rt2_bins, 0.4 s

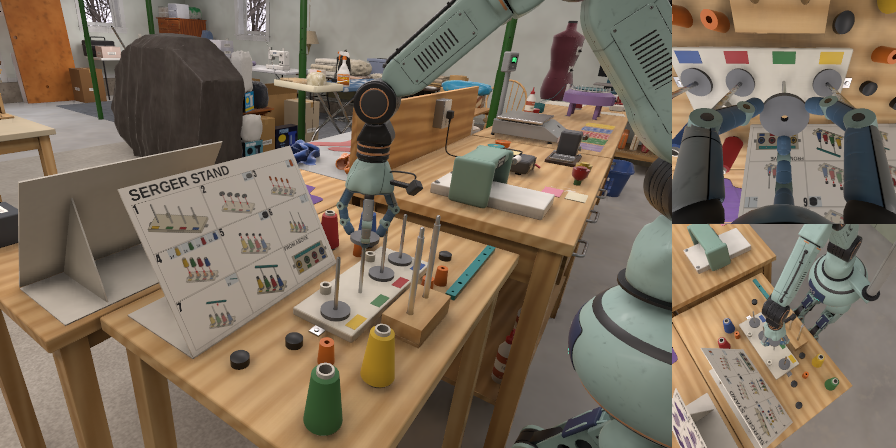R 447 179 156, 0 1 -100, 44 90 1, 53, tips 0 -34 147, 30 18 147, -30 17 147. Camera 38 811 505, 55 -73 -41, -78 -62 5

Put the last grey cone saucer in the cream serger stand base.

0 128 128 110 128 128 128 187 128 128 128 128 128 128 128 128 128
